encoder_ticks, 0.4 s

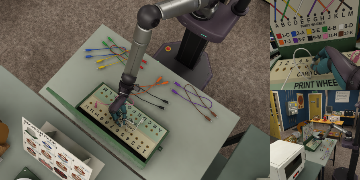R joints 20 75 13 78 -42 -47 57, 756 9 930, 51 65 -57, 86 -35 37, 0, tips 17 36 124, 17 58 126, 7 45 62, -11 43 56, -22 42 51. Torso joints 791. Base. Camera 908 222 2192, -25 -20 -95, -61 80 -1
2277,2897,2200,2937,1569,1511,2698,0,17,36,124,17,58,126,7,45,62,-11,43,56,-22,42,51,791,0,0,2048

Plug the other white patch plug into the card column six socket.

2278,2893,2200,2941,1567,1514,2701,8,19,30,124,18,63,126,7,44,63,-10,43,56,-21,41,51,791,0,0,2048
